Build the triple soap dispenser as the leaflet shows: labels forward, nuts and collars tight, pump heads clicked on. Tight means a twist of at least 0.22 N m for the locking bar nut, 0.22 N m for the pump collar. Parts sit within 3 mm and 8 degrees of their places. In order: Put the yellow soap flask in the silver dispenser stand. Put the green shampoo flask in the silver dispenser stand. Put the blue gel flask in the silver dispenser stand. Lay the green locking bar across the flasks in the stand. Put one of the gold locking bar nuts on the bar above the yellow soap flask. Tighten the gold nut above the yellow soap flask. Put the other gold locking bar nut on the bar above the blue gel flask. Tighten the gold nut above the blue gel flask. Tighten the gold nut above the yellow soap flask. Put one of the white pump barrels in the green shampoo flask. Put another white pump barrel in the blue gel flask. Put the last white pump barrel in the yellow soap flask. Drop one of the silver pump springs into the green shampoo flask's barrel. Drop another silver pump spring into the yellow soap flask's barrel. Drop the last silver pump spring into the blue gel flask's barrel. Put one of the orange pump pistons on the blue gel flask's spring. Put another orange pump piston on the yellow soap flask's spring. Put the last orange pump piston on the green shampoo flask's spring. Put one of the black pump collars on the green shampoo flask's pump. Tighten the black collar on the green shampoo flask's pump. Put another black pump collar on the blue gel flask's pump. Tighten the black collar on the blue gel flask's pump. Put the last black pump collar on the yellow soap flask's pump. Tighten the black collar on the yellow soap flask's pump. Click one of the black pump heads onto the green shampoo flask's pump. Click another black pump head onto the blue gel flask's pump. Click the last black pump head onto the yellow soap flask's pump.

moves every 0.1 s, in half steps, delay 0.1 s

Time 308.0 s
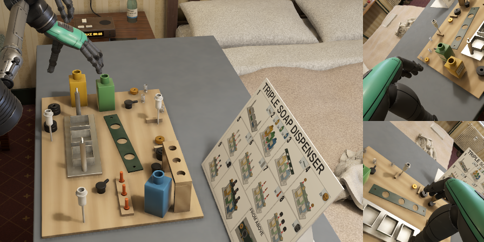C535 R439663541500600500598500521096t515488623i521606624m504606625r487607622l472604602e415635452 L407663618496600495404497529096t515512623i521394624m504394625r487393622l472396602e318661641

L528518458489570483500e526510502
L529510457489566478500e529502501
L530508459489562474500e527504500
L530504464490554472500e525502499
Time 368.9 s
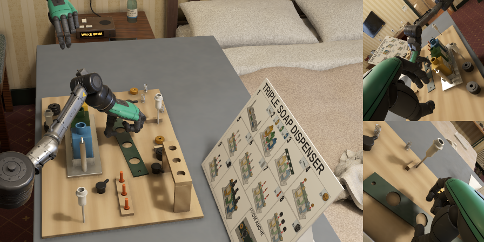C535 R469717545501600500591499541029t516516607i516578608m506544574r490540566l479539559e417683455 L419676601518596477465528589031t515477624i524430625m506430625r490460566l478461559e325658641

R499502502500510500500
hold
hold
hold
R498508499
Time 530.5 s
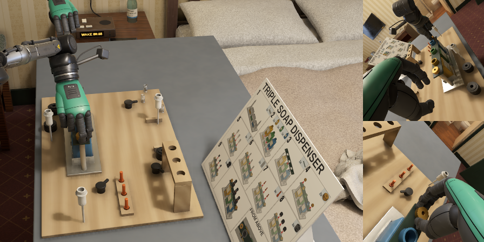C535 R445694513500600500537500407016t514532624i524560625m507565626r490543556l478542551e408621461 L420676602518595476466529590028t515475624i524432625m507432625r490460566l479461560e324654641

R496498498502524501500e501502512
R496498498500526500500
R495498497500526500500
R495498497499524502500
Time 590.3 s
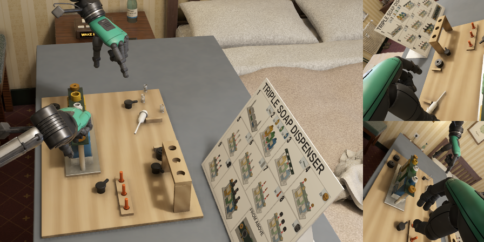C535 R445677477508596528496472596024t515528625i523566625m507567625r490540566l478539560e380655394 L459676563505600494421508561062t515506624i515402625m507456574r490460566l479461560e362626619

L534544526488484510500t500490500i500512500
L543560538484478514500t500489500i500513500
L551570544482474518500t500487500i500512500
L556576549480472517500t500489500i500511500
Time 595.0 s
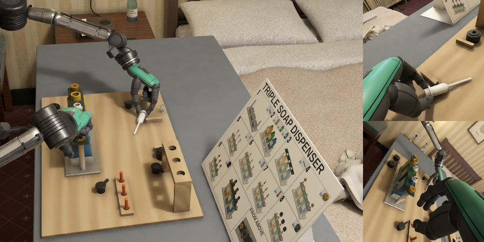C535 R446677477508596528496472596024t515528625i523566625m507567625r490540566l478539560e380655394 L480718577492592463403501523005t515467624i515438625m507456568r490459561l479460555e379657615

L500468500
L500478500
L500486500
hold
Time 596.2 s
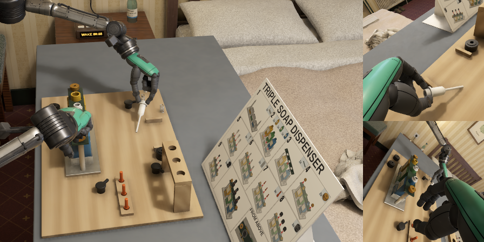C535 R446677477507596528496472596024t515528625i523566625m507567625r490540566l478539560e380655394 L479707576493594466403501523004t515467624i515439625m507456568r490459561l479460555e377650616

L437430465549492492500t500498499i500501500e456392493
L428426461559490490500t499501500i499497501m500500506r500501506l500501505e458396481
L449452472546490494500t499498501i500501501e476438481
L481478488521496498500
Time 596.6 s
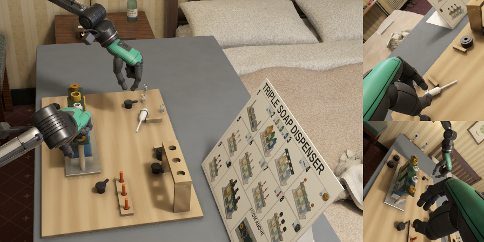C535 R445677477507596528496472596024t515528625i523566625m507567625r490540566l478539560e380655394 L467693571501600498402501517001t516464623i516440625m507456570r490459562l479460556e369628615

L498500499t500497500i500504500r500500501
Lt500495500i500504500
L500498500500500500500t500495500i500504500
Lt500496500i501504500
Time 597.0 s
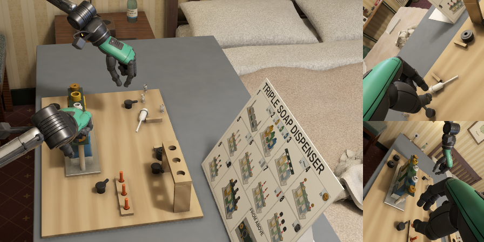C535 R446677477507596528496472596024t515528625i523566625m507567625r490540566l478539560e380655394 L465691571502600508401501516000t515461624i516443625m507456574r490460566l478461560e368625614

L498498499i501505500
hold
L502500501t500498499i500502499
L507504504493500501500t500502499i499497499
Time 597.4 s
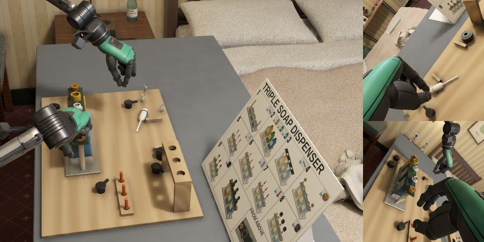C535 R445677477508596528496472596024t515528625i523566625m507567625r490540566l478539560e380655394 L465691570502600508401501515000t515459625i517446626m507456574r490460566l478461560e368625614

L512512508483502502500t500510500i499490500e505536521
L522526518470502505500t500516500i499486500e506560532
L532538530461502507500t500514500i499488500e509578534
L542548537448502509500e516592526
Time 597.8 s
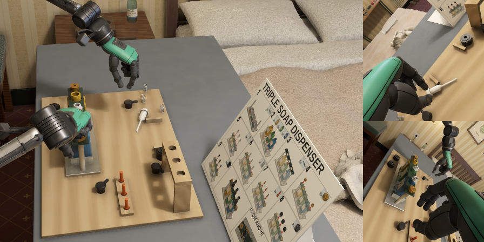C535 R445677477508596528496472596024t515528625i523566625m507567625r490540566l478539560e380655394 L468693571500600496401501516005t515467624i516438626m507456574r490460566l478461560e369632617

L546554542441504510500
L544554541446504508500
L538546535453502508500
L527532523466500505500
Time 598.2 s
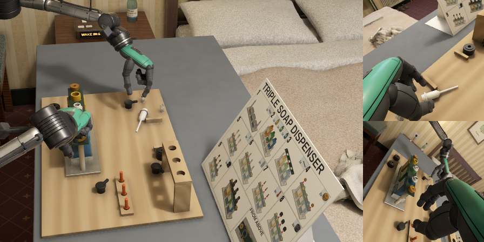C535 R446677477508596528496472596024t515528625i523566625m507567625r490540566l478539560e380655394 L477704578492591459402500519016t515475624i515431625m507456574r490460566l478461560e374653620

L518522514477500502500
L508510506488500501500
hold
hold
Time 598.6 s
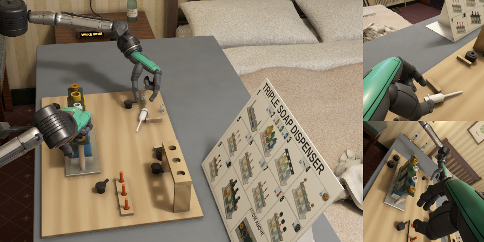C535 R445677477508596528496472596024t515528625i523566625m507567625r490540566l478539560e380655394 L481709581489581443402500519016t515475624i515431625m507456574r490460566l478461560e379663616

hold
L500506496
L498516490
L497528485
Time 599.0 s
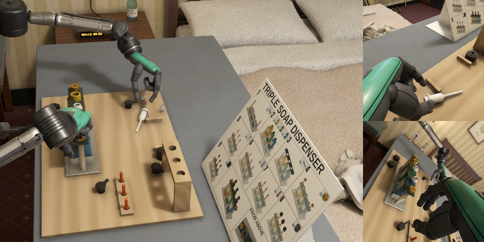C535 R445677477508596528496472596024t515528625i523566625m507567625r490540566l478539560e380655394 L481710580489581443402500519016t515475624i515431625m507456574r490460566l478461560e379663616

L497536485
L497536485
L497530485501502498500
L497522489
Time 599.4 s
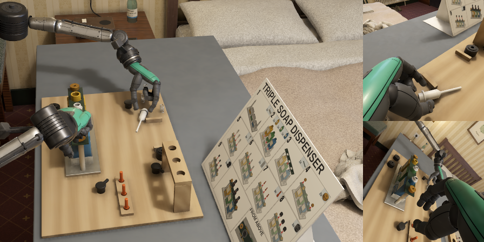C535 R445677477508596528496472596024t515528625i523566625m507567625r490540566l478539560e380655394 L480717577489581443402500519016t515475624i515431625m507456574r490460566l478461560e379666616

L498514495
L499506497
hold
hold
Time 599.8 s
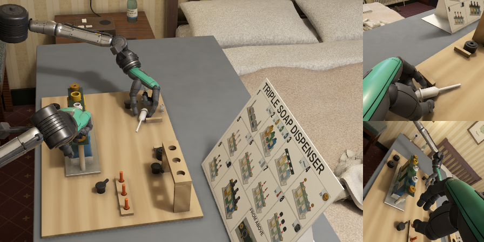C535 R445677477508596528496472596024t515528625i523566625m507567625r490540566l478539560e380655394 L480720576489582443402501520016t515475624i515431625m507456574r490460566l478461560e379668616

Lt500497500i500503500
Lt500495500i500505500
Li500505500
Lt500496500i500505500
Lt500497500i500505500
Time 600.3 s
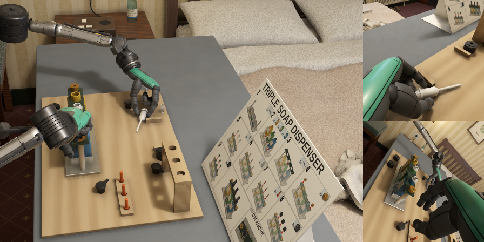C535 R445677477508596528496472596024t515528625i523566625m507567625r490540566l478539560e380655394 L480720576489582443402501520010t515471624i515436625m507456574r490460566l478461560e379668616

Lt500497500i501505500
Lt500497500i501506500
Lt500498500i500503499
Lt501494498i501507497m500500497r500500498l501500498
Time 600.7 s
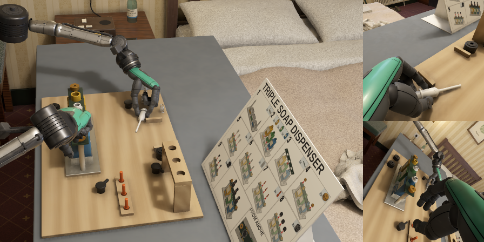C535 R445677477508596528496472596024t515528625i523566625m507567625r490540566l478539560e380655394 L480719576489582443402501520006t515469625i516439626m507456574r490460566l478461560e379668616

Lr500500497
Lt500492498i501507498m500500497r500500497l501500497
Lm500500497r500500497
Lm500500497r500500497l500500498
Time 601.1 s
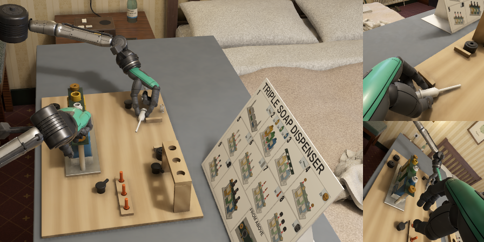C535 R445677477508596528496472596024t515528625i523566625m507567625r490540566l478539560e380655394 L480720576489582443402501520005t515468624i516440625m507456571r490460563l479461557e379668616

Lm500500497r500500497l500500498
hold
Lm500500497r500499498l500499498
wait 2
L500494500r499499499l500499499
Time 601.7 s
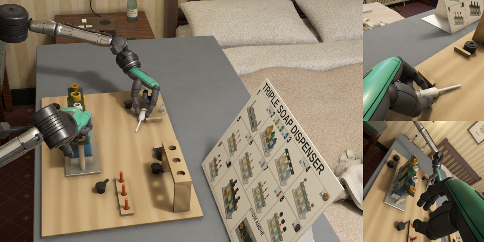C535 R445677477508596528496472596024t515528625i523566625m507567625r490540566l478539560e380655394 L480719576489582443402501520005t515468624i516440625m507456566r491459559l479460554e379668616

L500488500
L500480500e499484502
L498474499
L500470500
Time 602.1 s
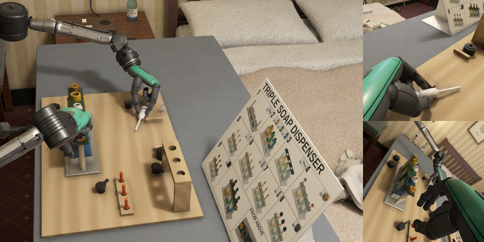C535 R446677477508596528496472596024t515528625i523566625m507567625r490540566l478539560e380655394 L480717576489582443402501520004t515468624i516440625m507456566r490459558l478459553e378666616

L500472500
L500476500
L500482500
L499490502498500499500
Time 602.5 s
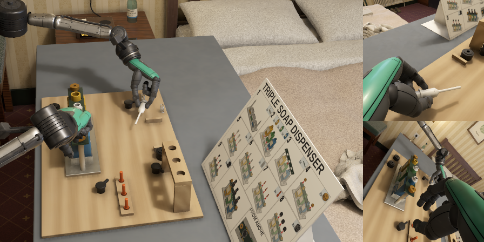C535 R445677477508596528496472596024t515528625i523566625m507567625r490540566l478539560e380655394 L480712576489582443402501520004t515468624i516440625m507456566r490459558l478459553e378663616

hold
hold
Lt502493498r500499500
L500498500
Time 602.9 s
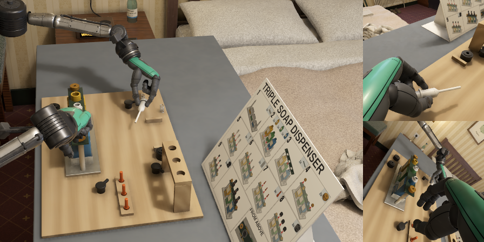C535 R445677477508596528496472596024t515528625i523566625m507567625r490540566l478539560e380655394 L480711576489581443402501520004t515468624i516440625m507456566r490459558l478459553e378663617

L498490499502500501500
L496476495504500500500
L484460492513498497500
L470446484525498495500e468436526
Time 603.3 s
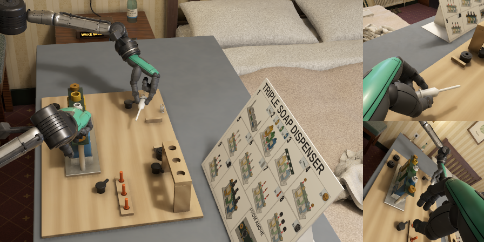C535 R446677477507596528496472596024t515528625i523566625m507567625r490540566l478539560e380655394 L479708575489583445402501520004t516467624i516440625m507456566r490458558l478459553e377662617

L452434475540498492500e459408526
L440430464550498490500e456390516
L431432460557498489500e456384498
L425432457563498487500
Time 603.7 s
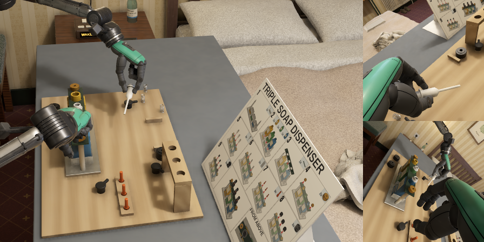C535 R445677477507596528496472596024t515528625i523566625m507567625r490540566l478539560e380655394 L469695571497596472402502518004t516467624i516440625m507456566r490458558l478459553e369644622

L423436458566496489500e468402470
L424438459566496489500e481422463
L425440462568496490500e491434457
L425442462568496490500e501444449
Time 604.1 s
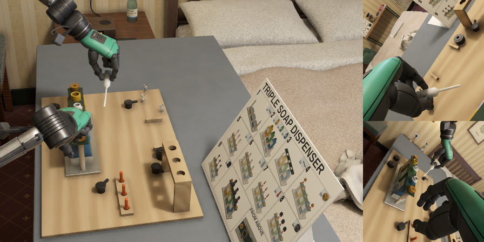C535 R445677477507596528496472596024t515528625i523566625m507567625r490540566l478539560e380655394 L453682565507598519401504517004t516467624i516440625m507456566r490458558l478459553e362624617

L427448462565496491500e512456446
L432460465563496492500t499494498e520466443
L443476471553496493500e526478446
L456490477542496497500e523482451
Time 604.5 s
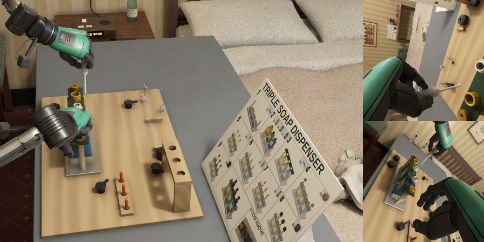C535 R445677477508596528496472596024t515528625i523566625m507567625r490540566l478539560e380655394 L439672559513579560401505516004t516467624i516440625m507456566r490458558l478459553e363614607

L472502485527498500500
L485508490513500500500
L493508496506500501500
hold
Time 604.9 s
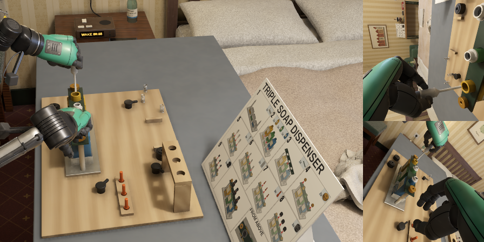C535 R445677477508596528496472596024t515528625i523566625m507567625r490540566l478539560e380655394 L433672557514568572401504516004t515468624i516440625m507456566r490458558l478459553e366611600

L500500500
hold
L500502500
L500512500
L498526499503500499500t501494499
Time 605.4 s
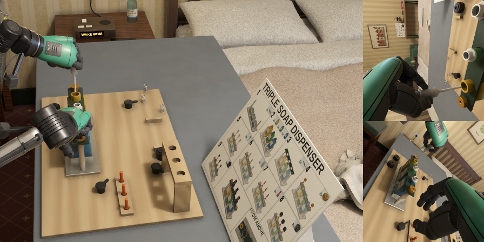C535 R445677477508596528496472596024t515528625i523566625m507567625r490540566l478539560e380655394 L433672557514567573401503516004t515468624i516440625m507456566r490458558l478459553e367611599

L498548499505500498500
L500564500
L501562498e523514485
L500548500
